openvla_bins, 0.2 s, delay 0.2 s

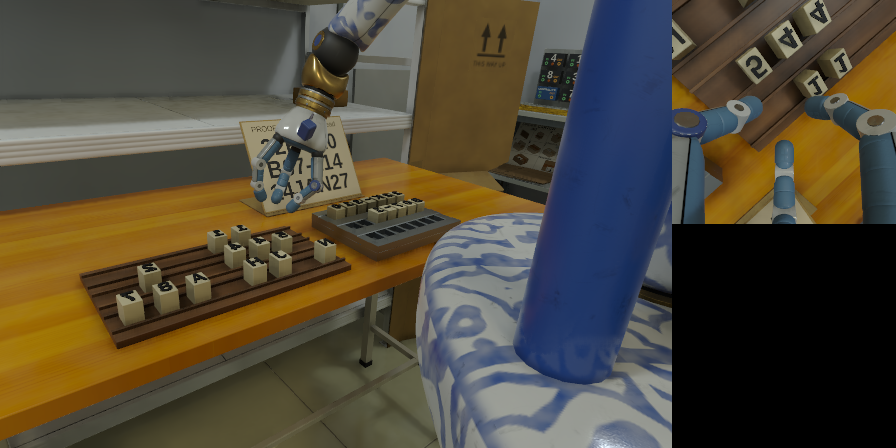R -96 -43 719, -38 92 11, -86 -39 33, 41, tips 0 -29 146, 25 14 147, -25 15 146. Base. Camera 315, 5 -93 -37

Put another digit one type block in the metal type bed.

116 136 126 128 128 128 74 128 128 128 128 128 128 128 128 128 128 128 128
